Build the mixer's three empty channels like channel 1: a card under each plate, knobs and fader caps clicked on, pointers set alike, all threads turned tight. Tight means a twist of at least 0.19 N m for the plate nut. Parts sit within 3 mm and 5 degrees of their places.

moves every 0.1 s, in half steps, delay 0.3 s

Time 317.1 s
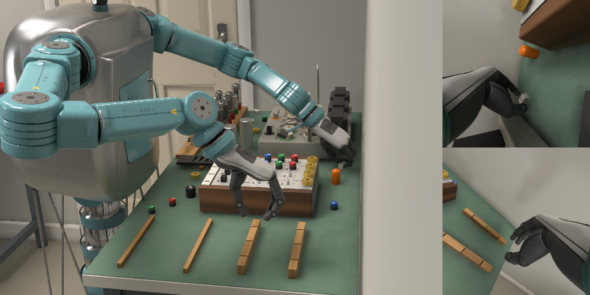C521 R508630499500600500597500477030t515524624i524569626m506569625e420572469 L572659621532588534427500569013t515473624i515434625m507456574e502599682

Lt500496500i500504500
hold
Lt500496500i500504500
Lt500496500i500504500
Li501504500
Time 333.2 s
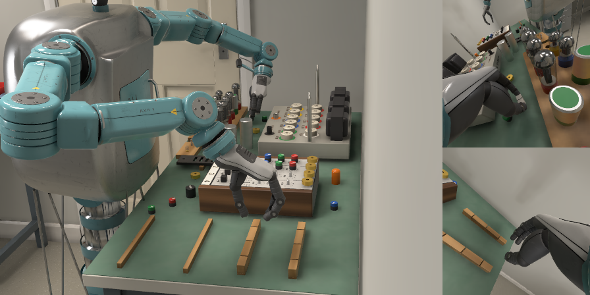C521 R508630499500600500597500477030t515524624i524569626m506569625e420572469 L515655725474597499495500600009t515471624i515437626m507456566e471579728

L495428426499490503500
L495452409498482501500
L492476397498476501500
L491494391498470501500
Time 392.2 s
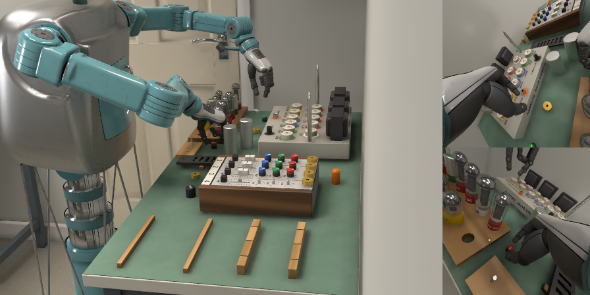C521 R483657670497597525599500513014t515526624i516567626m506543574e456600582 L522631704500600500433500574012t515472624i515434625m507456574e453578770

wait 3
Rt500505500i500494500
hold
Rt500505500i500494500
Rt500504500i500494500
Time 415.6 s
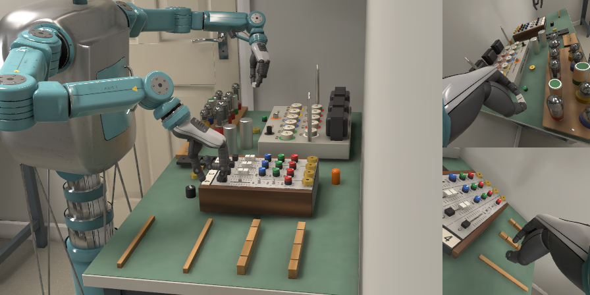C521 R485630542500600500597499478012t515528624i515566625m506544575e397575513 L520633752477597489455500589009t515470624i515437625m507455563e455580768

hold
L500500500
hold
B501499500
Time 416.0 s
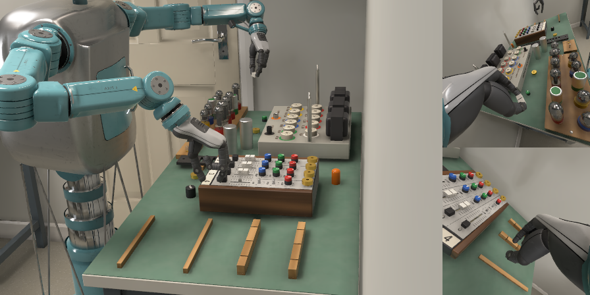C521 R485630542500600500597499478012t515528624i515566625m506544575e397575513 L520626752477597489455500589009t515470624i515437625m507455563e454577769

B507494500
B517486500
B529477501
B538470501
B543466501
B543465501
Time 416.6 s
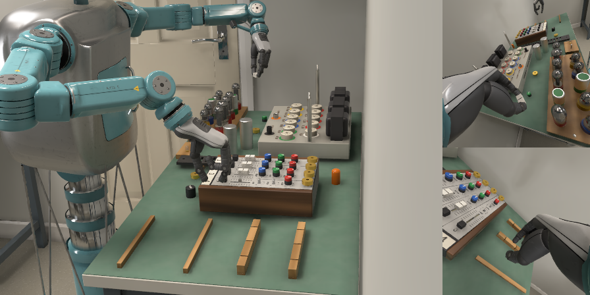C521 R488630539501600499597499478012t515528624i515566625m506544575e400575509 L522626749477597488455500589009t515470624i515437625m507455563e457577765

B540468501
B533474501
B522483500
R497498503500500500500 B509492500
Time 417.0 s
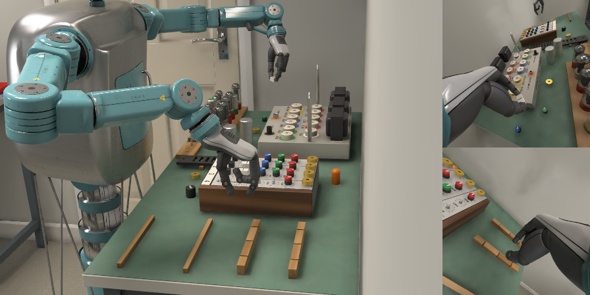C521 R503630521500600500598500478012t515528624i515566625m506544575e414575491 L537626731477597488454500589009t515470624i515437625m507455563e471577748

L495500504499500498500
hold
hold
hold
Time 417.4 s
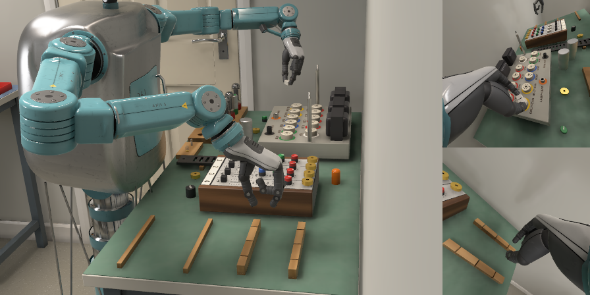C521 R512631510500600500598500478012t515528624i515566625m506544575e423575481 L546626720476597489454499589009t515470624i515437625m507455563e479577737

hold
hold
hold
hold
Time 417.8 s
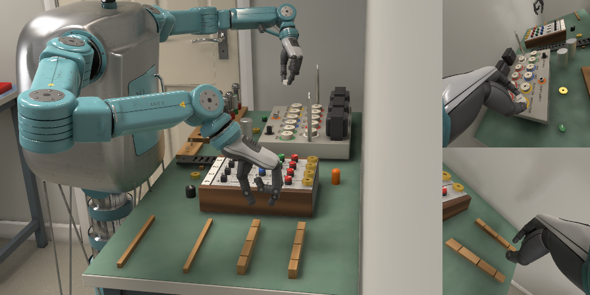C521 R511631511500600500598500478012t515528624i515566625m506544575e423575481 L545626721477597488454500589009t515470624i515437625m507455563e478577738

L499486492500498500500
L493472479500496500500
L486476452500492500500
L478490422500488500500
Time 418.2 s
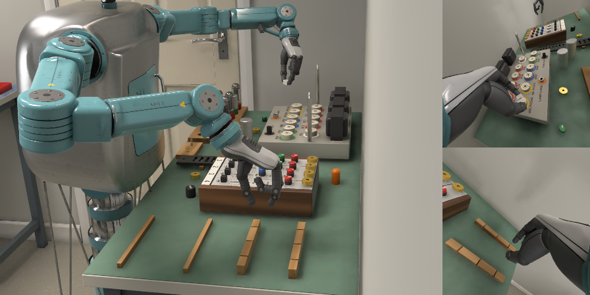C521 R511630511500600500598500478012t515528624i515566625m506544575e423575481 L545626721477597488454500589009t515470624i515437625m507455563e478577738

L473500403500484500500
L470504398498484501500
L470508398498484501500
L470510398497482499500
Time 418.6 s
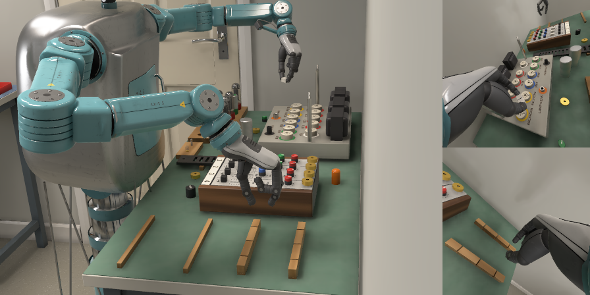C521 R511630511500600500598500478012t515528624i515566625m506544575e423575481 L542622711478597488449499586009t515470624i515437625m507455563e473574741

L471510395497482499500
L472510397498484501500
L472508397500484500500
L472508397500482500500
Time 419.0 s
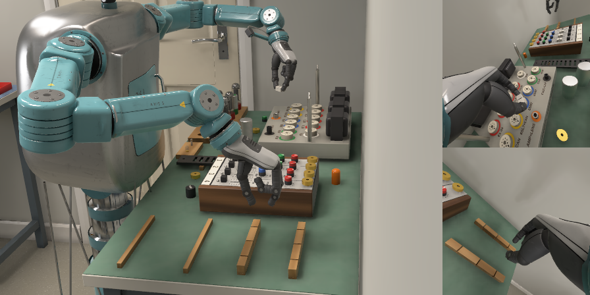C521 R511630511500600500598500478012t515528624i515566625m506544575e423575481 L536623689480597485439500579009t515470624i515437625m507455563e467572744

L470508398498482501500
L470510398498482501500e541524479
L472510397498484501500
L472508397499484498500
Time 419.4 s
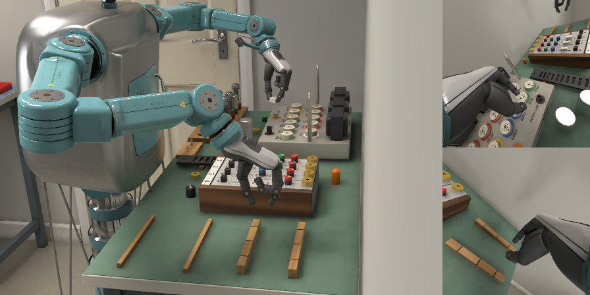C521 R511630511500600500598500478012t515528624i515566625m506544575e423575481 L529625667482597483430499571009t515470624i515437625m507455563e470574743

L472508397500482500500
L473508399500482500500
L473510399498482501500
L472510397498482501500
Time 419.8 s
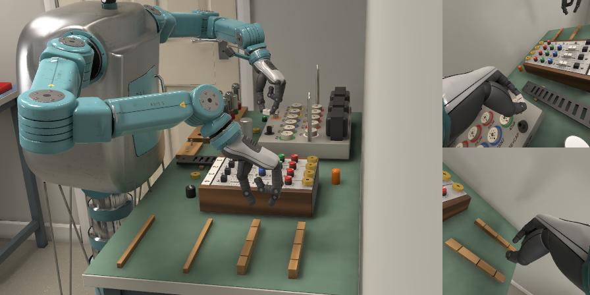C521 R511630511500600500598500478012t515528624i515566625m506544575e423575481 L523627645484597480422500562009t515470624i515437625m507455563e481581736

L470508398500482500500
L470508398499482498500
L472508397499482498500e542538378
L472508397500484500500e534530373
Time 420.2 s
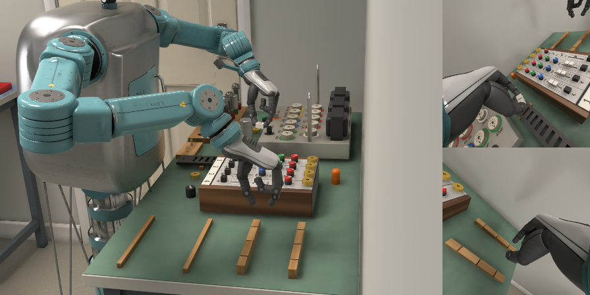C521 R511630511500600500598500478012t515528624i515566625m506544575e423575481 L517629623486597478414499552009t515470624i515437625m507455563e495593719

L472508397500484500500e522528372
L470512398500484500500e511526372
L471510399500484500500e500518376
L471510404499484498500e491514385
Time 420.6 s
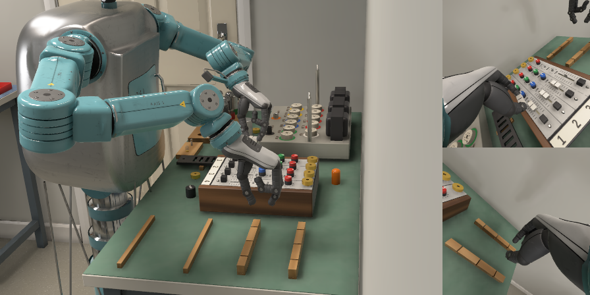C521 R511630511500600500598500478012t515528624i515566625m506544575e423575481 L510631601490597476408500540009t515470624i515437625m507455563e504602693

L475512415499486498500e483510403
L480516432500490500500e482508425
L488520455500494500500e483508453
L492522475498496501500e488510477
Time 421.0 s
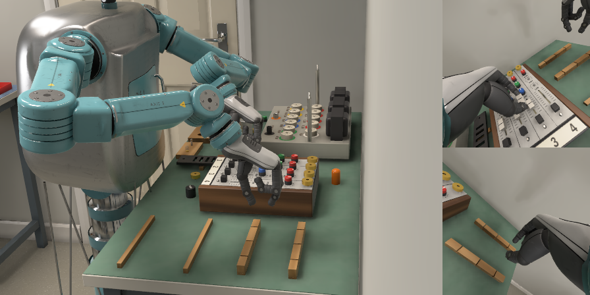C521 R511630511500600500598500478012t515528624i515566625m506544575e423575481 L504633579493597476404500528009t515470624i515437625m507455563e504606666

L495514489
L499506498499498498500
hold
L500500500500500500500
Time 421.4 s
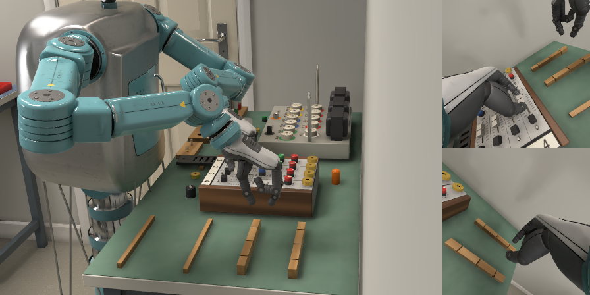C521 R511630511500600500598500478012t515528624i515566625m506544575e423575481 L501637569494597475403500523009t515470624i515437625m507455563e501608655

hold
L502504499500504500500
L502506499500506500500
L500508500500506500500
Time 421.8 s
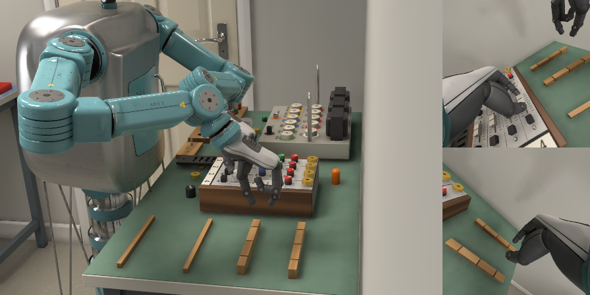C521 R511630511500600500598500478012t515528624i515566625m506544575e423575481 L501638568495597475402500522009t515470624i515437625m507455563e500609654

L500508500
L500508500
L500510500
L500512500
